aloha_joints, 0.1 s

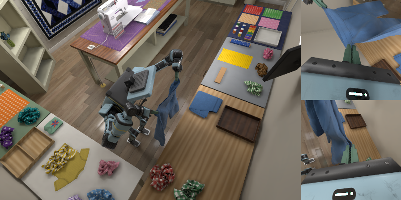R joints 153 47 -64 97 -72 83 -21, 480 -166 540, 56 56 -61, 82 -26 51, 3. L joints 140 51 -55 95 120 -76 -112, 482 177 537, 37 -80 -47, 9 53 -84, 3. Torso joints 373. Base. Camera 812 -670 1576, -33 46 -82, 87 49 -8
[2.447, 0.898, -0.963, 1.653, 2.102, -1.326, -1.957, 0.03, 2.663, 0.827, -1.122, 1.701, -1.254, 1.451, -0.373, 0.03, 0.373, 0.000, 0.000, 0.000]

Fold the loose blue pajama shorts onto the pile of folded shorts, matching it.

[2.448, 0.897, -0.963, 1.651, 2.101, -1.327, -1.957, 0.00, 2.662, 0.827, -1.121, 1.700, -1.255, 1.449, -0.375, 0.02, 0.373, 0.000, 0.000, 0.000]
